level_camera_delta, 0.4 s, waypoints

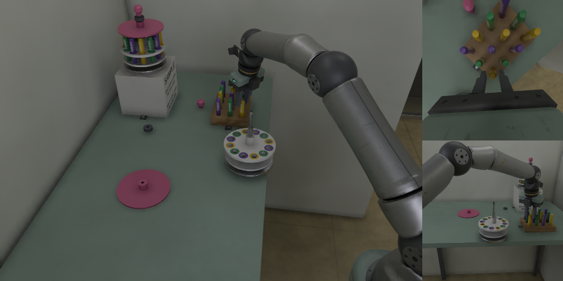R 93 673 1056, -11 98 14, 78 0 63, 28. Base. Camera 767, -1 62 78, 100 2 0

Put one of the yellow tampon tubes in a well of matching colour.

R500496500500500500486
